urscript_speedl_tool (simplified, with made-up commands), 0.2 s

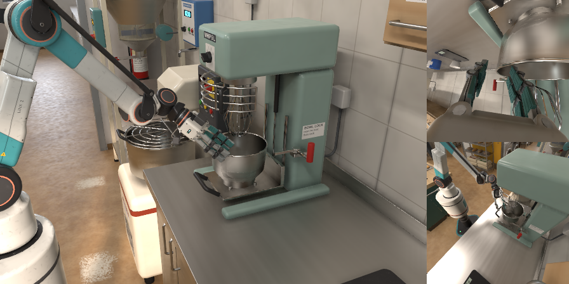R 26 556 1140, 77 61 -17, 28 -9 96, 52. Camera 769, -1 42 91, 100 1 0

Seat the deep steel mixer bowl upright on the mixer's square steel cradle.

speedl(in_tool([0.019, -0.011, -0.178, 0.00, 0.00, 0.00]), a=5)
rq_move(144)
